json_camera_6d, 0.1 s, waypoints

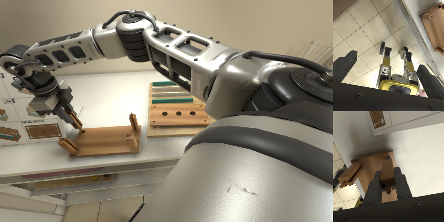R -343 20 469, 0 67 75, -8 -74 66, 22. L -358 48 61, 0 67 75, 65 -56 51, 110. Base. Head -49 48. Camera 1332, 0 -67 -74
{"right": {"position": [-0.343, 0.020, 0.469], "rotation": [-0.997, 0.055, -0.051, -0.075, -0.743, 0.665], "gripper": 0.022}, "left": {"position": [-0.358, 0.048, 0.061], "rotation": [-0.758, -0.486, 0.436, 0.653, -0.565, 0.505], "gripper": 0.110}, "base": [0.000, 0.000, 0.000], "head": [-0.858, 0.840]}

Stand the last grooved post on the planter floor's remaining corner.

{"right": {"position": [-0.343, 0.022, 0.471], "rotation": [-0.997, 0.055, -0.051, -0.075, -0.744, 0.664], "gripper": 0.000}, "left": {"position": [-0.358, 0.048, 0.061], "rotation": [-0.758, -0.486, 0.436, 0.653, -0.565, 0.505], "gripper": 0.110}, "base": [0.000, 0.000, 0.000], "head": [-0.864, 0.837]}
